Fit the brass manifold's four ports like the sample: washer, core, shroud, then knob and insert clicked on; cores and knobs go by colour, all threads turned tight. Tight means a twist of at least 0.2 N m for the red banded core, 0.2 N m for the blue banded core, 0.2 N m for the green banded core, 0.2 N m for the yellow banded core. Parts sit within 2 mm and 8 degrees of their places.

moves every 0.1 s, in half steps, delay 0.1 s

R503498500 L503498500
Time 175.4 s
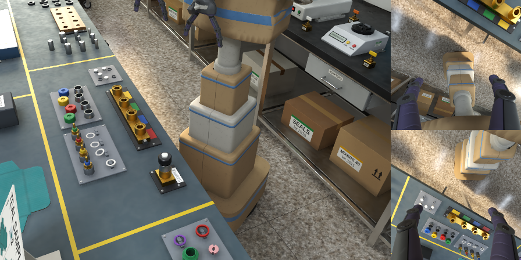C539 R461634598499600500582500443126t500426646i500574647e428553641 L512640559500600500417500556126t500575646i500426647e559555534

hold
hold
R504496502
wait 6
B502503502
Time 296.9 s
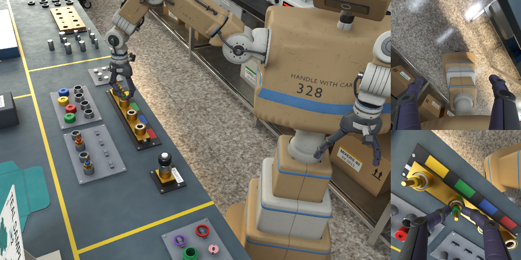C539 R439691536500600500575500434017t500484646i500517646e478578515 L605658423500600500401500516126t500575646i500426647e658580416

R503496500498616501500
R503496500497614500500
R504496499497612500500
R504496499500614500500
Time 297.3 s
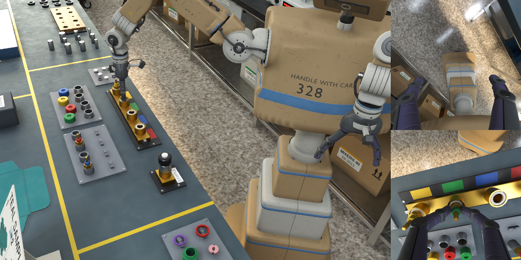C539 R439691536499600500499500400017t500484646i500517646e480578521 L605658423500600500401500515126t500575646i500426647e658580416

R503496500500616500500
R502496499497616500500
R502496499497616500500e505510524
R502496499500614500500
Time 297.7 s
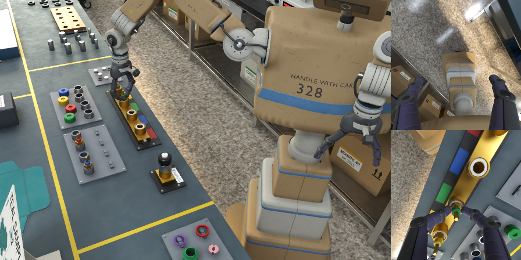C539 R440691536500600500421500438017t500484645i500517646e482579528 L605658423500600500401500515126t500575646i500426647e658580416

R502496499500614500500
R502496499498616501500
R503496500498606501500
R501496502498566501500
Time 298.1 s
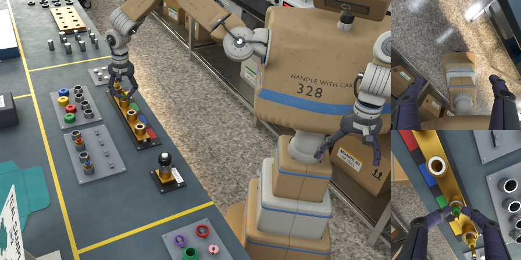C539 R440691536500600500402500518017t500484645i500518646e485581534 L605658423500600500401500515126t500575646i500426647e658580416

hold
R500496500500504500500
hold
hold
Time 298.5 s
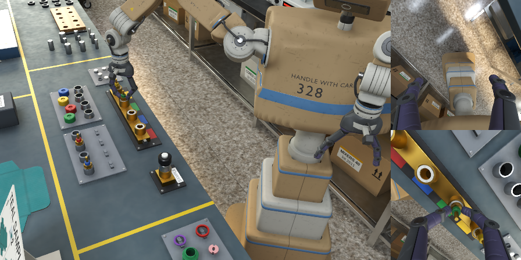C539 R440691536500600500404500528017t500484645i500517646e485582535 L605658423500600500401500516126t500575646i500426647e657580416

Rt500510496i500487495
R501496502500496500500t500503499i500496499
R501496502500494500500t500499500i500501500
R501496502501486502500t500497500i500503500
R503496500500454503500t500496500i500504500
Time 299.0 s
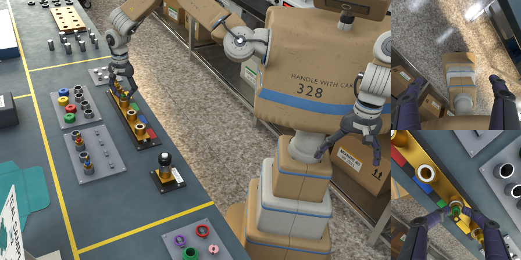C539 R440691536500600500403500523021t500482646i500519646e484582534 L605658422500600500401500515126t500575646i500426647e657580416

R503496500500420500500
R501498502500402500500t500497500i500502500e486490468
R501498502500394500500t500498500i500501500
R504498502500392500500t500498500i500501500
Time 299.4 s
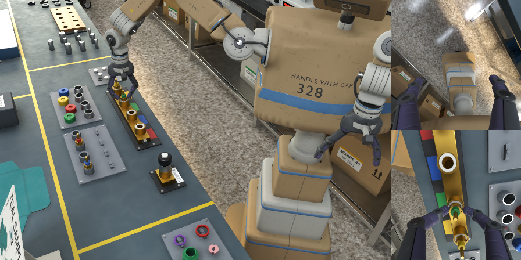C539 R439691536500600500407500464027t500478646i500522646e483580530 L605658423500600500401500516126t500575646i500426647e657580416

R503498500500392500500
R504496502501390502500
R504496502501390502500
R503496500500392500500
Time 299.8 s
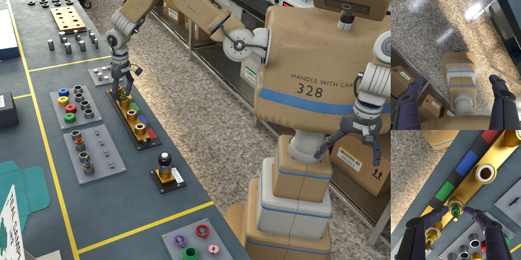C539 R440691536499600500473500404029t500477646i500523646e481578523 L605658423500600500401500516126t500575646i500426647e657580416

R501496502500392500500
R501498502500394500500
R501498502501394502500
R503496500501390502500e485508466
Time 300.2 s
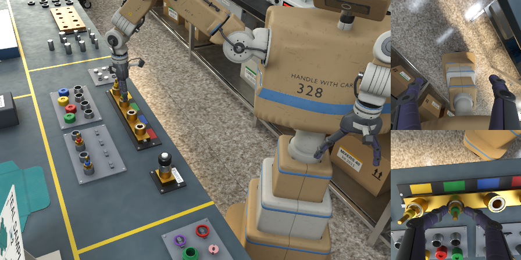C539 R439691536500600500543500410029t500477646i500523646e479578519 L605658423500600500401500515126t500575646i500426647e657580416

R503496500500392500500
R502496503500392500500
R502498503500402500500
R503498500500436500500
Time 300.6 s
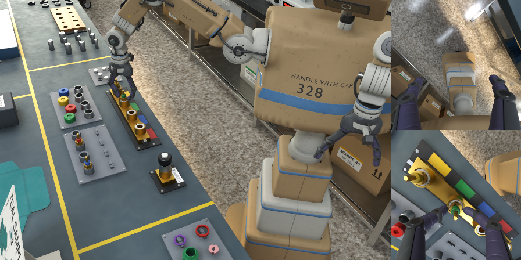C539 R440691536500600500595500469029t500477646i500523646e476579512 L605658422500600500401500516126t500575646i500426647e657580416

hold
hold
hold
Rt500504500i500496500
hold
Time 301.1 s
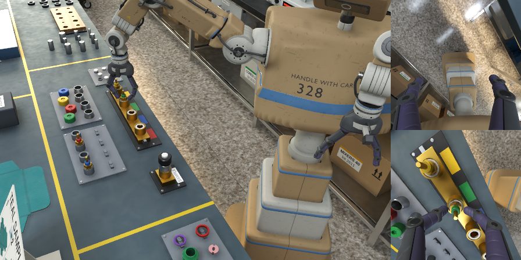C539 R440691535500600500599500487028t500477646i500522646e475580510 L605658423500600500401500516126t500575646i500426647e657580416

Rt500504500i500496500
Rt500504500i500495500
Rt500504500
Rt500499500i500495500
Rt500505498i500492497
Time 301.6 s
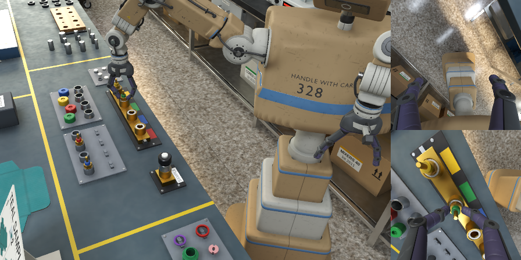C539 R440691535500600500599500487017t500482646i500516646e475580510 L605658423500600500401500516126t500575646i500426647e657580416

Rt500517493i500476489
Rt500527486i500464478
Rt500529485i500461476
R502496503500524500500i500461476
R502496503498566501500
R504496502498594501500
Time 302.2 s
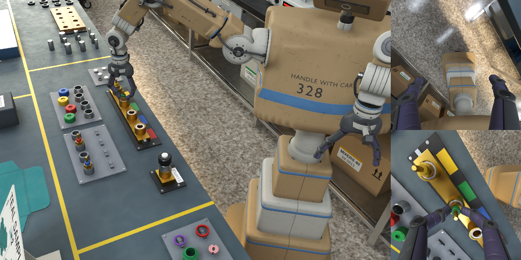C539 R439691535500600500596500473015t500484645i500516646e476580511 L605658422500600500401500516126t500575646i500426647e657580416

R504496502500604500500
R504496502500604500500
R504496502500604500500
R504496502499608498500e505502521
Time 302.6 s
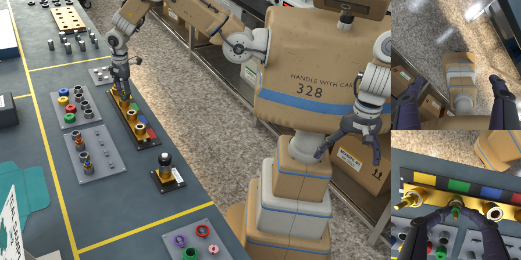C539 R439691536499600500540500408015t500484645i500515646e479578518 L605658423500600500401500516126t500575646i500426647e658580416

R506496501499606498500
R506496501500606500500
R506496501500606500500
R506496501497606500500
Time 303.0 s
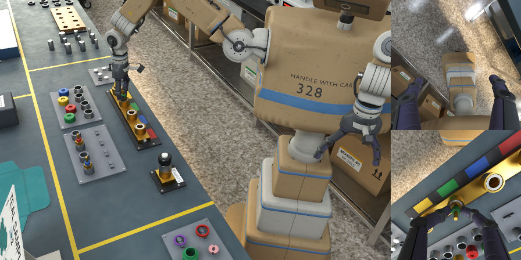C539 R439691536499600500462500408015t500484645i500516646e481578524 L605658423500600500401500516126t500575646i500426647e658580416

R504496499497606500500
R504496499500602500500
R504496499500604500500
R503496498497584500500e503510515
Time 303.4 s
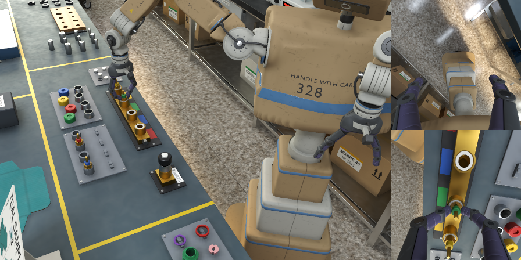C539 R439691536499600501411500454015t500484645i500516646e483579529 L605658423500600500401500515126t500575646i500426647e658580416

R503496498497540500500
R503496498500510500500
hold
hold
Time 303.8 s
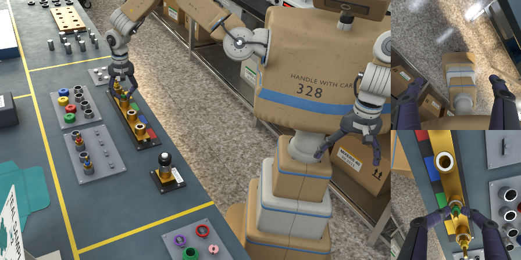C539 R439691536499600500402500480015t500484645i500516646e483580531 L605658423500600500401500515126t500575646i500426647e658580416

R503496500
hold
hold
hold
R503496500
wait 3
Rt500520491i500470485
Rt500506498i500491497
R503496498t500499500i500501500
Rt500497500i500503500
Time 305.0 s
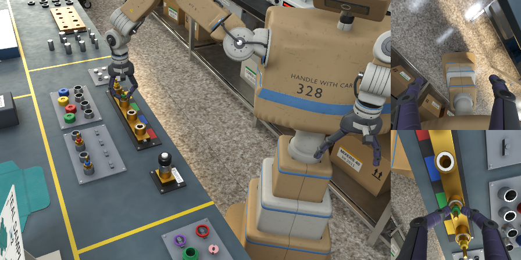C539 R439691536500600500402500480017t500483645i500517646e483580531 L605658423500600500401500516126t500575646i500426647e658580416

Rt500495500i500505500
Rt500492500i500508500
hold
Rt500497500i500504500
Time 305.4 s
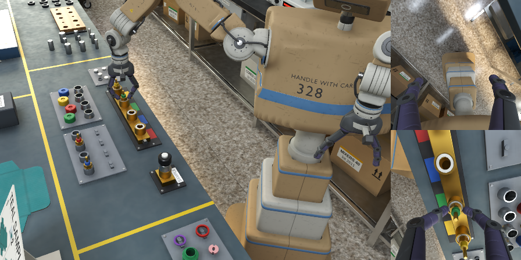C539 R439691535500600500402500480030t500476646i500523646e483580530 L605658422500600500401500515126t500575646i500426647e657580416

hold
hold
R503492500
R503484500
R504474502
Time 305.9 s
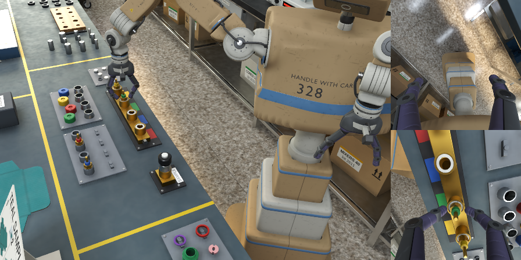C539 R440690535500600500402500480034t500475646i500525646e484579530 L605658423500600500401500516126t500575646i500426647e657580416

R502464503
R502458496500494500500
R498460474500470500500
R494466448500444500500
